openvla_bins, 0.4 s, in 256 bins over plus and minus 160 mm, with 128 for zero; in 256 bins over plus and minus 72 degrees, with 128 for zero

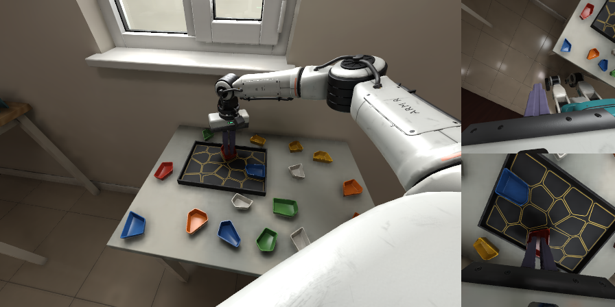R -7 -11 689, 0 70 72, -97 16 -16, 10. L -382 130 144, 0 70 72, 88 -34 32, 0. Base. Head -28 46. Camera 515, 0 -70 -72

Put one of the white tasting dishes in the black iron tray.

128 128 128 128 128 128 0 128 128 128 128 128 128 1 128 128 128 128 128
